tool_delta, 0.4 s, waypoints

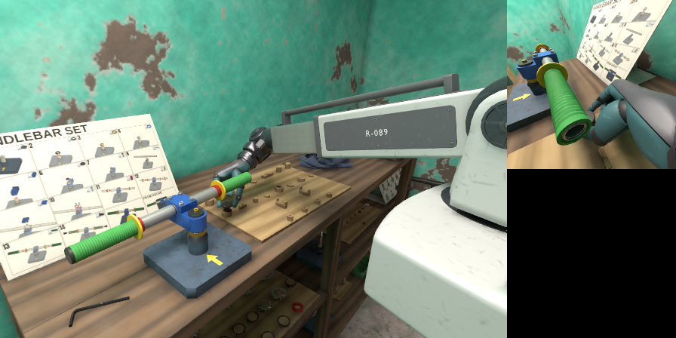R -69 387 745, 4 74 -67, -100 0 -6, 12, tips 15 25 122, 15 67 123, 7 36 87, -9 31 78, -18 32 70. Base. Camera 433, 1 36 93, 100 -2 0

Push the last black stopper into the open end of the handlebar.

R500501500500500500488t501515495i501489498m500498495r500499495l502499495 B500500500
